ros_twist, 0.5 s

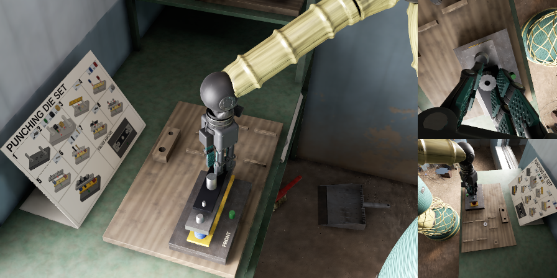R 630 -130 184, 0 1 -100, -83 55 0, 24. Camera 354 596 1080, 27 -64 -72, -93 -37 -1

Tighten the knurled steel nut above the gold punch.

twist: {linear: {x: -0.001, y: 0.000, z: 0.000}, angular: {x: 0.00, y: 0.00, z: -1.93}}
gripper: {position: 0.013}
